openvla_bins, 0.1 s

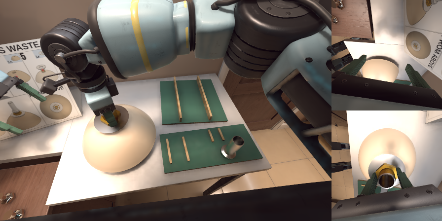R -166 14 411, 0 63 78, -50 -68 54, 52. L -410 8 417, 37 57 73, 3 -80 61, 110. Base. Head -6 52. Camera 481, 0 -62 -78

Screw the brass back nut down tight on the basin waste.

128 128 128 127 129 128 161 128 128 128 128 128 128 255 128 128 128 128 128
